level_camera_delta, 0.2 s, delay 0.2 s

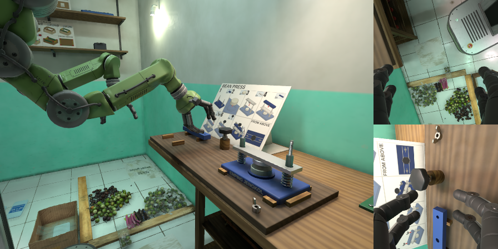R 70 179 760, 60 76 23, -66 64 -39, 53, tips 19 -35 147, 18 35 146, -18 35 146, -18 -35 146. L -314 191 913, 13 99 -9, -97 11 -20, 126, tips 18 74 147, 18 -74 147, -18 -74 147, -18 74 147. Base. Camera 304, 0 23 97, 100 0 0

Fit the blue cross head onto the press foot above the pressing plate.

R449507590515493507501i500500500m500500500r500499500 L500500500500500500500 B500500500
